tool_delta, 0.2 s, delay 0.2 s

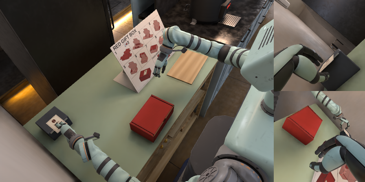R 71 726 692, 0 100 0, -68 0 -73, 21, tips 13 23 104, 18 56 105, 3 57 105. L -395 770 411, -59 68 43, 55 73 -41, 28, tips 13 -19 104, 17 -60 105, 3 -60 105. Base. Camera 853, -6 78 62, 100 7 0

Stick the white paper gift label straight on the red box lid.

R500500500500500500501t500500500i500500500m500500500 L500490519500500500499t500500500m500501500 B500500500
